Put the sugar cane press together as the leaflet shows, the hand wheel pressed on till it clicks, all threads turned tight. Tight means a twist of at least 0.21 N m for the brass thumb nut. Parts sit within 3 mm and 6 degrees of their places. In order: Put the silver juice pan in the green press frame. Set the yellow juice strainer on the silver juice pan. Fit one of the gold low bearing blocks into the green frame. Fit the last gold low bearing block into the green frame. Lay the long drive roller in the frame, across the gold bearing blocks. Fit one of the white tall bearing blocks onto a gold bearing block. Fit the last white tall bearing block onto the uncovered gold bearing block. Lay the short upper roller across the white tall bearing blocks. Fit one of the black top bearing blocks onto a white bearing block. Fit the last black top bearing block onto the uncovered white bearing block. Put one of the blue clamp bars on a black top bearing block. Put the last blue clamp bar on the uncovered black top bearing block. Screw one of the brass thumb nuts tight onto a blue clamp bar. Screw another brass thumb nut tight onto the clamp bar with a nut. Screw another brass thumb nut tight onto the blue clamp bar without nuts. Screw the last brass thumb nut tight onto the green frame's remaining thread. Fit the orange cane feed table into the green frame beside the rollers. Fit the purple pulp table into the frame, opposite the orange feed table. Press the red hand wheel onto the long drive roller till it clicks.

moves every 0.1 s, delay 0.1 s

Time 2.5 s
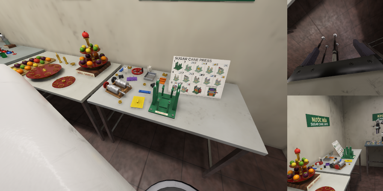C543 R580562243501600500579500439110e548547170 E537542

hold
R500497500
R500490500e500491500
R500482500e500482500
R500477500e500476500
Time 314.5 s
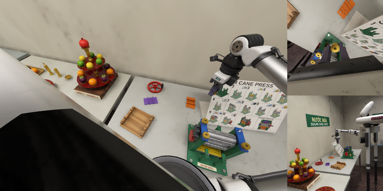C549 R580598338500600501578500562026e591556249 E534549

R519510467500443501500e502511466
R520511466500443501500e499504464
R520511464500443500500e498508463
R521512461500443500500e497515462
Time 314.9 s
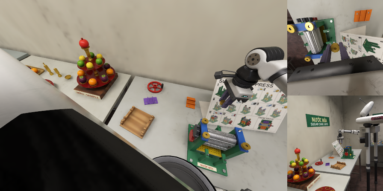C549 R588602324500600500510500600026e591559235 E534549

R523511460500444501500e494507460
R523512461500450501500e491501460
R521511463500459500500
R516509472500471500500
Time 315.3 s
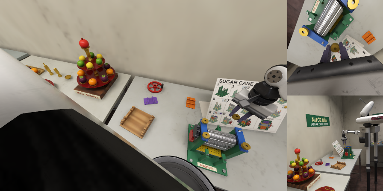C549 R597607308500600500438500578026e589563219 E534549

R511505481500482500500
R505502491500491500500
hold
R500500500
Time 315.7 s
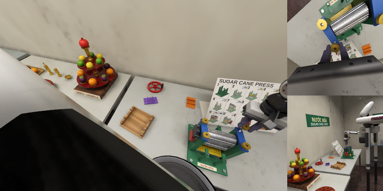C549 R601610299500600500418500557026e587566211 E534549

hold
hold
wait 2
R500505500
R500510500501500499500
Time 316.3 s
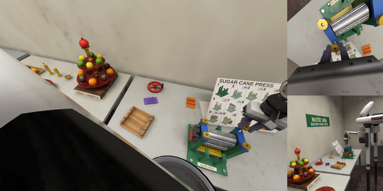C549 R602610299500600500417500556026e587566211 E534549

R500511500
R501508500
R501507500e500500500
R500506500
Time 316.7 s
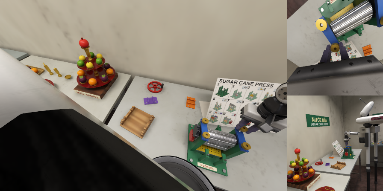C549 R602613299501600501417500556026e587569210 E534549

R500504500
hold
hold
R501500501500525500500
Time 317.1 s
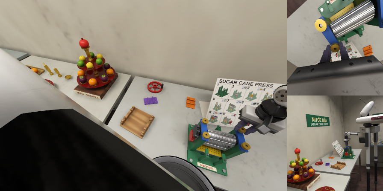C549 R602615299501600501417500556026e587569210 E534549

R501500501500549500500e499494498
R501500501500562500500
R501500500500562500500e498489498
R501500500500563500500
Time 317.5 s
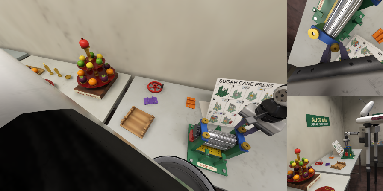C549 R602615299501600501458499591026e587567210 E534549

R500500500500563500500e498488498
R500500500500563500500
R500500500500562500500e498489498
R500500500500562500500
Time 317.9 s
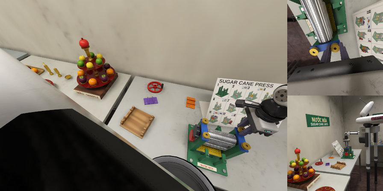C549 R602615299501600501543499590026e586563210 E534549

R500499500500562500500e498489500
R500499500500563500500e497487498
R500499499500563500500
R500499499500562500500e497487499
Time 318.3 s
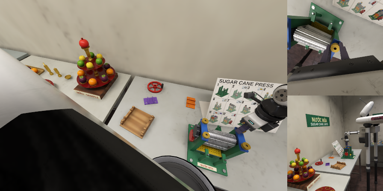C549 R602615300501600501597499525026e585559210 E534549

R500499500501562500500e496484499
R500499500501562500500
R499499500500562500500e496485500
R499499500500562500500
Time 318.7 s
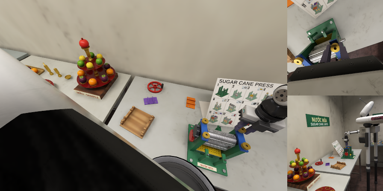C549 R602616300501600501582500442026e584554210 E534549

R499499500500562500500e496484503
R499499500501562500500e497491501
R500499500501562500500e499499499
R500499500501562500500
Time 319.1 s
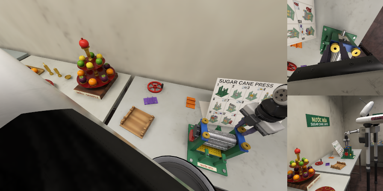C549 R602615300501600501508501400026e583548211 E534549

R500499501501562500500e500500500
R500499501501562500500e501502500
R500499501501559500500
R500499501501538500500
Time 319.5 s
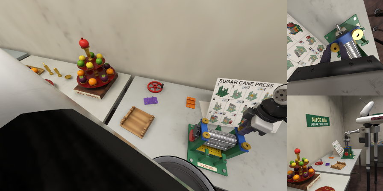C549 R602615299501600501429501429026e583549211 E534549

R500499501501516500500
hold
hold
R500499501501499500510
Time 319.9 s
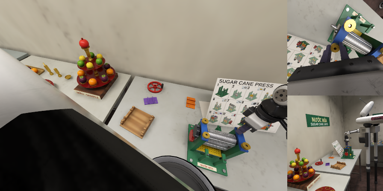C549 R602616299501600501409501458026e583548211 E534549

R500499501501499500508
hold
hold
R500500500500496500500
R500500499500476500500e501505499
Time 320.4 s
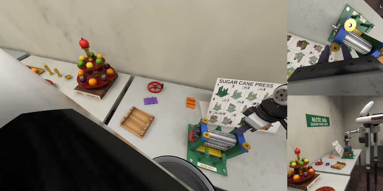C549 R602615300501600501410501457036e583548211 E534549

R500500500500453500500
R500500500500440500500e503514496
R500500500500438500500
R500500500500438500500e503513499
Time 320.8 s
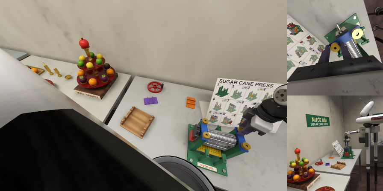C549 R602615300501600501444502417034e584552210 E534549

R500501500500438500500
R500500500500438499500e503513500
R500500500500438499500
R500500500500438499500e502510500
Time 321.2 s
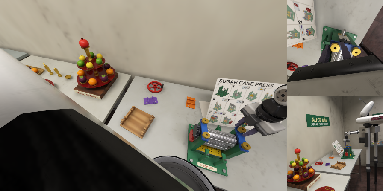C549 R602615299501600502528501404034e585558209 E534549

R500501500499438500500
R500500500499438500500e502508502
R500500500499438500500
R500500500500438500500e501507499
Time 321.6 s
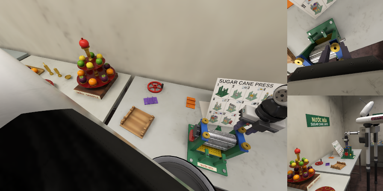C549 R602615299501600501591500459034e586562210 E534549

R500500500500438500500
R500500500500438500500
R500500500500438499500e501509500
R500500500500438499500
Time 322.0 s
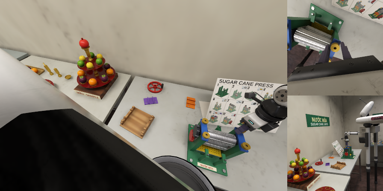C549 R602615300501600501590499544034e587567210 E534549

R500500500500438500500e501505502
R500500500500438500500
R500501500500438500500e501507502
R500500500500438499500
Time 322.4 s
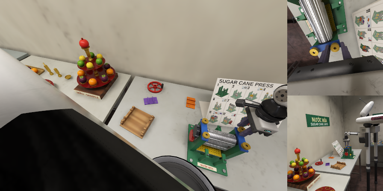C549 R602615300501600502525498597034e587570210 E534549

R500500500500437499500e500504500
R499500500500437500500
R500500500499442500466e501503502
R500499500500462500500
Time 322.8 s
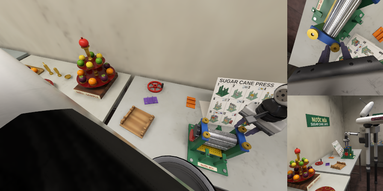C549 R602614299501600502441499581034e587571210 E534549

R500500500
hold
hold
R500501500500500500500
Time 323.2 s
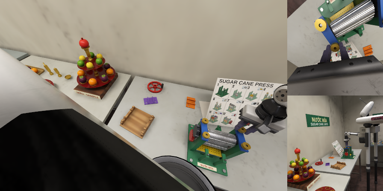C549 R602615299501600501418500557026e587573211 E534549

R500501500500504500500
R500501500500524500500
R500501500500547500500e500496501
R500501500500560500500
R500501500500562500500e499492498
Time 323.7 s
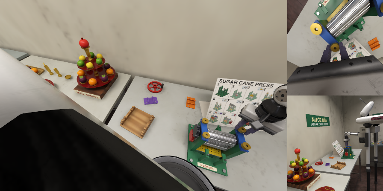C549 R602615299501600501439500579026e587572211 E534549

R500501500500562500500
R500501500500562500500e499491499
R500501500500562500500
R500501500501562500500e499493500
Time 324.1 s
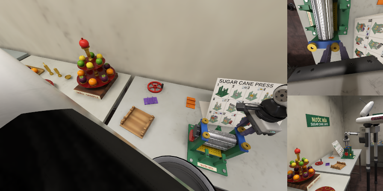C549 R602615299501600501522499598026e587569210 E534549

R500501500501563500500e499493500
R500501500501563500500e498490498
R500501500501562500500
R500501500501562500500e498491498
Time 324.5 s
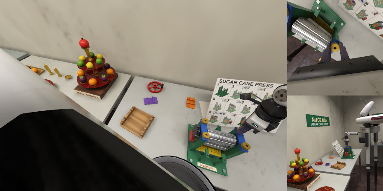C549 R602615299501600501589499546026e586566210 E534549

R500501500501562500500
R500501500501562500500e498490499
R500500500500562500500
R500500500500562500500e498489500
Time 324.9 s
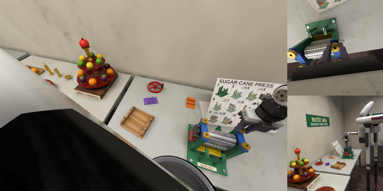C549 R602615299501600501592500462026e586562210 E534549

R500500500501562500500
R500500500501563500500e497487500
R500500500500563500500
R500500500501562500500e497487500
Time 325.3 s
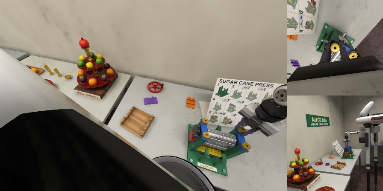C549 R602615299501600501530501405026e585558210 E534549

R500500500501562500500e497487501
R500500500501562500500
R500500500501562500500e496485501
R500500500501558500500
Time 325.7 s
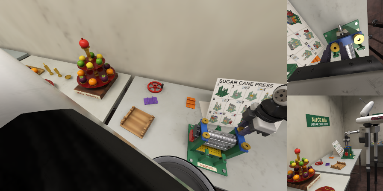C549 R602616300501600501446501416026e584553210 E534549

R500500500501538500500
R500500500501516500500
hold
hold
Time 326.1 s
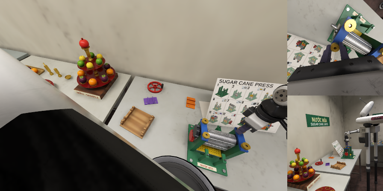C549 R602616300501600501410501457026e583549211 E534549

R500500500500500500510
R500500500500500500508
hold
hold
hold
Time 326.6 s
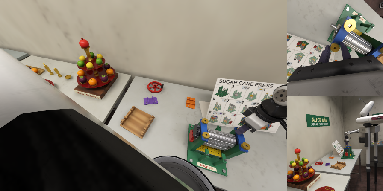C549 R602616300501600501409501458035e583549211 E534549

hold
R500500500500496500500
R500500500500475500500e500502499
R500500500500453500500
R500500500500441500500
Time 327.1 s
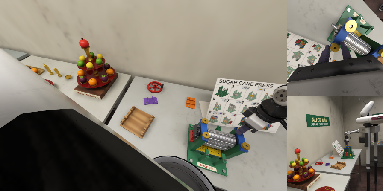C549 R602616300501600501416501446034e583550210 E534549

R500500500500439500500e504516498
R500500500500438500500
R500500500500438499500e503512501
R500500501500438499500
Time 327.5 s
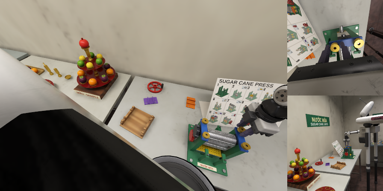C549 R602615299501600501484501401034e584556210 E534549

R500500500500438500500e502510500
R500501500499437500500
R500500500499438500500e502508501
R500500501500438500500
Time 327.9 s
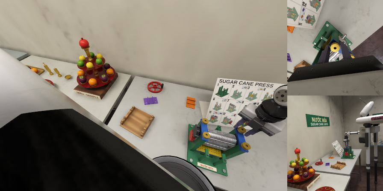C549 R602615299501600501566501424034e585561210 E534549

R500500500500438500500e501508499
R500501500500438500500
R500500500500438499500e501508500
R500500500500438499500
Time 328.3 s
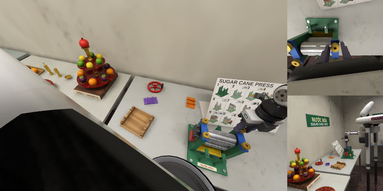C549 R602615300501600501600499501034e586564210 E534549

R500500500500438499500e501507501
R500500500499438500500
R500500500499438500500e501506500
R500500500500438500500
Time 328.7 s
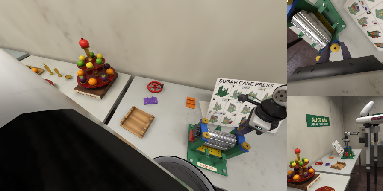C549 R602615300501600501563498577034e587568210 E534549

R500500500500438500500e500505499
R500500500500437500500
R500500500500437500500e501506502
R500500500500438500500
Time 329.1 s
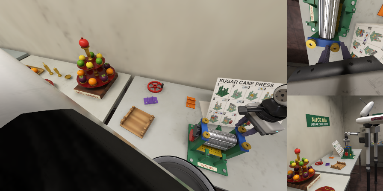C549 R602615300501600501481499598034e587570210 E534549

R500500500500442499466e500503499
R500501500500462500500
hold
R500500500500497500500
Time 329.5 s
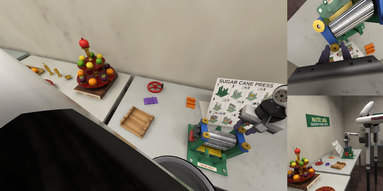C549 R602615299501600501419500559030e587573211 E534549

hold
hold
R500500500500505500500
R500500500500525500500
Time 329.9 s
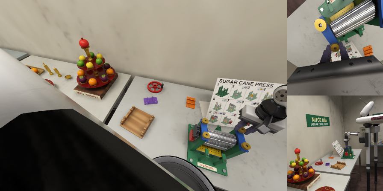C549 R602615299501600501417500556026e587573211 E534549

R500500500500547500500e500497500
R500500500500559500500e499492498
R500500500500562500500
R500500500500562500500e499494498
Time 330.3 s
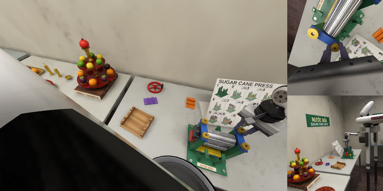C549 R602616299501600501458499591026e587572210 E534549

R500500500500562500500
R500500500500562500500e499492498
R500500500500562500500
R500500500500562500500e499491500
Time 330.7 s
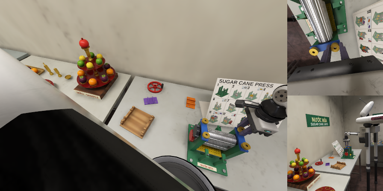C549 R602616299501600501543499590026e587569210 E534549

R500500501501562500500
R500500501501563500500e498489498
R500500501501563500500
R500500500501562500500
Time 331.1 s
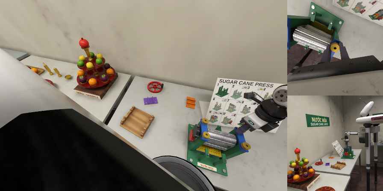C549 R602616299501600501597499525026e586566210 E534549

R500500500501562500500e498491499
R500500500500562500500
R500500501500562500500e498487500
R500500500501562500500
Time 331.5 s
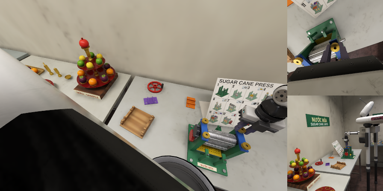C549 R602616299501600501582500442026e586562210 E534549

R500500500501562500500e497488499
R500499500500562500500
R500499500500562500500e497485501
R500499500501563500500
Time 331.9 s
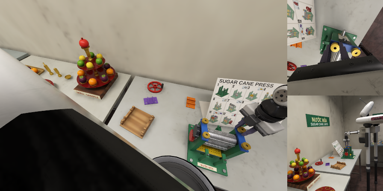C549 R602616299501600501509501400026e585557210 E534549

R500499500501563500500e497487501
R500499500501562500500e496485501
R500499500501558500500
R500499500501538500500
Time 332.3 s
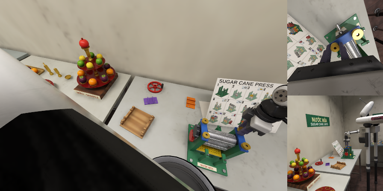C549 R602616300501600501429501430026e584552210 E534549

hold
R500499500500503500500
hold
hold
